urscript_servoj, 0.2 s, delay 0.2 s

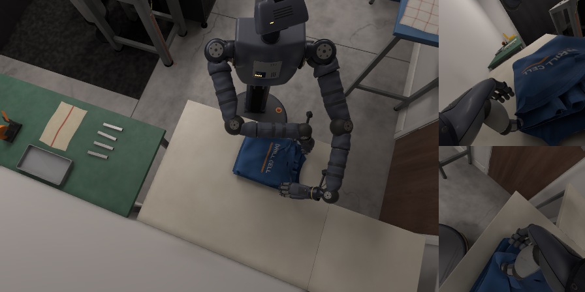R joints 70 -12 -91 78 65 -75 18, 378 205 889, -10 -35 -93, 27 89 -36, 46, tips 15 16 125, 21 78 126, 4 78 125, -12 78 121, -28 80 109. L joints 67 23 -72 36 126 -82 -96, 615 146 884, -9 -30 -95, 11 95 -31, 53, tips 15 -13 125, 21 -81 125, 4 -81 125, -13 -81 122, -28 -85 110. Torso joints 727. Base. Camera 758 -100 2196, -26 -9 -96, -6 100 -8
servoj([1.2206, -0.2154, -1.5807, 1.3644, 1.1358, -1.3051, 0.3152]) # right
rq_move(132) # right
set_thumb([0.015, 0.016, 0.125]) # right
set_index([0.021, 0.078, 0.126]) # right
set_middle([0.004, 0.078, 0.125]) # right
set_ring([-0.012, 0.078, 0.121]) # right
set_little([-0.028, 0.080, 0.109]) # right
servoj([1.1638, 0.4089, -1.2524, 0.6198, 2.2078, -1.4256, -1.6751]) # left
rq_move(114) # left
set_thumb([0.015, -0.013, 0.125]) # left
set_index([0.021, -0.081, 0.125]) # left
set_middle([0.004, -0.081, 0.125]) # left
set_ring([-0.013, -0.081, 0.122]) # left
set_little([-0.028, -0.085, 0.110]) # left
set_torso([0.727])
set_base([0.000, 0.000, 0.0000])

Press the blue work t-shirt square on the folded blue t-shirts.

servoj([1.2233, -0.1355, -1.5427, 1.4979, 1.0879, -1.2509, 0.3595]) # right
rq_move(122) # right
set_thumb([0.015, 0.014, 0.124]) # right
set_index([0.021, 0.079, 0.126]) # right
set_middle([0.004, 0.079, 0.125]) # right
set_ring([-0.012, 0.079, 0.121]) # right
set_little([-0.028, 0.081, 0.109]) # right
servoj([1.1989, 0.4589, -1.2967, 0.7747, 2.1316, -1.3634, -1.5759]) # left
rq_move(80) # left
set_thumb([0.015, -0.006, 0.124]) # left
set_index([0.021, -0.087, 0.125]) # left
set_middle([0.004, -0.087, 0.125]) # left
set_ring([-0.013, -0.087, 0.122]) # left
set_little([-0.028, -0.090, 0.109]) # left
set_base([0.000, 0.000, -0.0001])
